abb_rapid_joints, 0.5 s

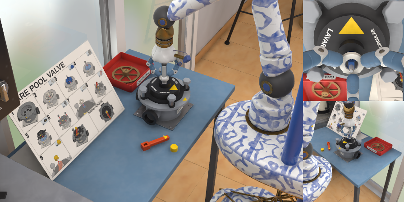R joints 20 15 32 114 -10 54 -42, 446 57 155, -1 0 -100, 52 86 0, 28, tips 0 -24 132, 18 9 133, -19 10 132. Torso joints 491. Base. Camera -188 1262 1195, 38 -66 -64, -87 -49 0
MoveAbsJ [19.6,14.9,32.0,113.9,-9.8,54.1,-41.6], vmax, fine, tool0;
g_MoveTo 27.6;
Set_thumb [0.0,-24.0,132.4];
Set_index [17.6,9.0,132.6];
Set_middle [-19.1,10.1,132.0];
Set_torso [491.3];
Set_base [0.0,0.0,0.0];

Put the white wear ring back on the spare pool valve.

MoveAbsJ [19.0,16.2,31.6,114.9,-10.8,52.0,-40.7], vmax, fine, tool0;
g_MoveTo 12.4;
Set_thumb [0.0,-20.5,130.4];
Set_index [13.0,5.8,129.6];
Set_middle [-13.5,8.1,128.7];
Set_base [-0.2,-0.1,0.0];
